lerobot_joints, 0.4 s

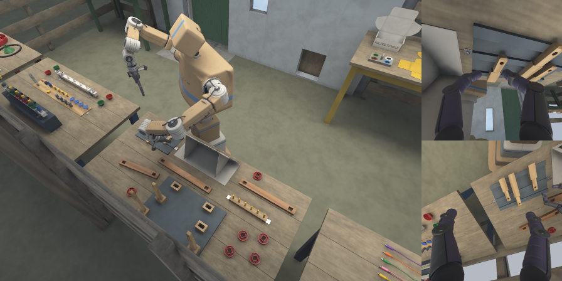R joints 127 24 -103 106 -84 32 80, 360 -195 1190, 0 0 -100, 0 100 0, 126, tips 0 -74 146, 0 74 147. L joints 78 14 -98 67 -72 23 -84, 350 98 936, -36 -33 -87, 68 -73 0, 38, tips 0 27 146, 0 -27 146. Torso joints 618. Base. Camera 508 1140 2200, -27 -55 -79, -88 48 -4
{"right_j1.pos": 126.7, "right_j2.pos": 24.3, "right_j3.pos": -103.0, "right_j4.pos": 106.1, "right_j5.pos": -83.6, "right_j6.pos": 32.3, "right_j7.pos": 79.8, "right_grip.pos": 100, "right_thumb_x.pos": 0.0, "right_thumb_y.pos": -74.4, "right_thumb_z.pos": 146.1, "right_index_x.pos": 0.0, "right_index_y.pos": 73.6, "right_index_z.pos": 146.7, "left_j1.pos": 78.0, "left_j2.pos": 14.3, "left_j3.pos": -98.2, "left_j4.pos": 67.5, "left_j5.pos": -71.9, "left_j6.pos": 22.6, "left_j7.pos": -83.7, "left_grip.pos": 30, "left_thumb_x.pos": 0.0, "left_thumb_y.pos": 27.3, "left_thumb_z.pos": 145.7, "left_index_x.pos": 0.0, "left_index_y.pos": -26.9, "left_index_z.pos": 146.3, "t1.pos": 617.9, "forward.pos": 0.0, "left.pos": 0.0, "turn_left.pos": 0.0}

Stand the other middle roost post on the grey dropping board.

{"right_j1.pos": 126.6, "right_j2.pos": 24.4, "right_j3.pos": -103.2, "right_j4.pos": 105.9, "right_j5.pos": -83.5, "right_j6.pos": 32.2, "right_j7.pos": 79.5, "right_grip.pos": 100, "right_thumb_x.pos": 0.0, "right_thumb_y.pos": -74.4, "right_thumb_z.pos": 146.1, "right_index_x.pos": 0.0, "right_index_y.pos": 73.6, "right_index_z.pos": 146.8, "left_j1.pos": 78.1, "left_j2.pos": 14.2, "left_j3.pos": -98.2, "left_j4.pos": 67.3, "left_j5.pos": -71.9, "left_j6.pos": 22.5, "left_j7.pos": -83.7, "left_grip.pos": 30, "left_thumb_x.pos": 0.0, "left_thumb_y.pos": 27.5, "left_thumb_z.pos": 145.8, "left_index_x.pos": 0.0, "left_index_y.pos": -27.2, "left_index_z.pos": 146.4, "t1.pos": 617.9, "forward.pos": 3.2, "left.pos": -6.5, "turn_left.pos": -2.8}
